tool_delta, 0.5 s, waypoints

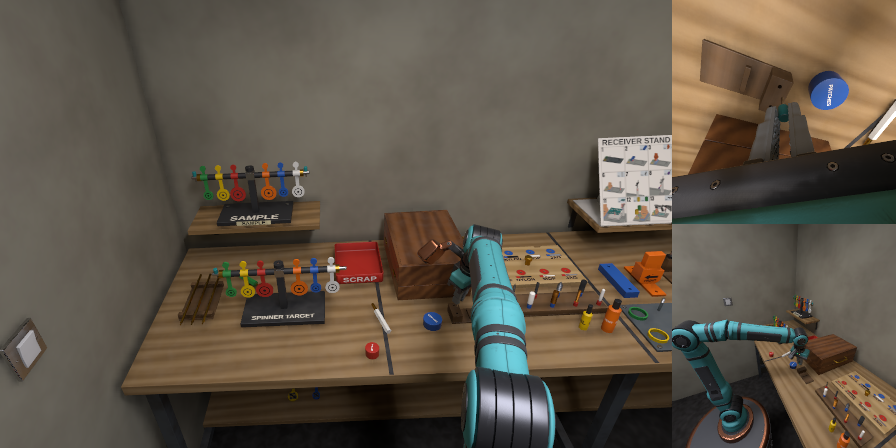R 328 845 954, -13 98 16, -79 -1 -61, 12. Base. Camera 939, -2 52 86, 100 4 0

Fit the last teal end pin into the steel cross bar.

R432549453496499478489 B500500500
